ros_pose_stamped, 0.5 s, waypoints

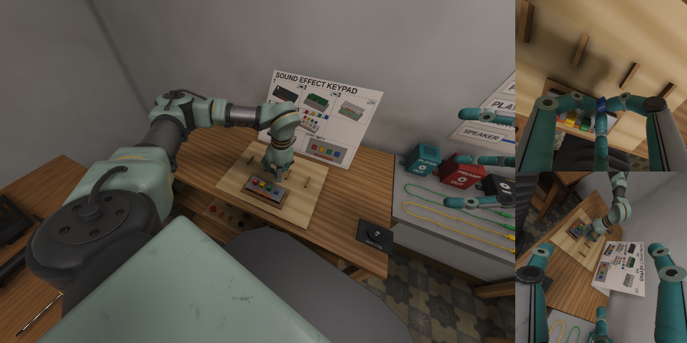R 479 -107 341, 6 87 -49, 90 16 40, 142, tips 0 -82 147, 71 41 147, -71 41 147. L 466 244 55, 1 0 -100, 91 -41 1, 15, tips 0 15 133, 14 -8 133, -13 -7 133. Base. Camera 88 47 570, 51 39 -76, 60 -80 0
right_pose: {position: {x: 0.4786, y: -0.1069, z: 0.3409}, orientation: {x: -0.477, y: -0.720, z: -0.439, w: 0.248}}
right_gripper: {position: 0.1421}
right_thumb: {thumb_x: 0.0000, thumb_y: -0.0818, thumb_z: 0.1467}
right_index: {index_x: 0.0707, index_y: 0.0408, index_z: 0.1467}
right_middle: {middle_x: -0.0707, middle_y: 0.0408, middle_z: 0.1467}
left_pose: {position: {x: 0.4660, y: 0.2444, z: 0.0548}, orientation: {x: 0.840, y: 0.543, z: 0.005, w: 0.003}}
left_gripper: {position: 0.0154}
left_thumb: {thumb_x: 0.0000, thumb_y: 0.0152, thumb_z: 0.1326}
left_index: {index_x: 0.0144, index_y: -0.0081, index_z: 0.1328}
left_middle: {middle_x: -0.0134, middle_y: -0.0075, middle_z: 0.1328}
base: {forward: 0.0000, left: 0.0000, turn_left: 0.000}

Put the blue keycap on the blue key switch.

left_pose: {position: {x: 0.4212, y: 0.2160, z: 0.0588}, orientation: {x: 0.987, y: 0.163, z: 0.004, w: 0.001}}
left_gripper: {position: 0.0004}
left_thumb: {thumb_x: 0.0000, thumb_y: 0.0115, thumb_z: 0.1307}
left_index: {index_x: 0.0089, index_y: -0.0051, index_z: 0.1289}
left_middle: {middle_x: -0.0074, middle_y: -0.0046, middle_z: 0.1289}
base: {forward: 0.0001, left: 0.0000, turn_left: 0.000}
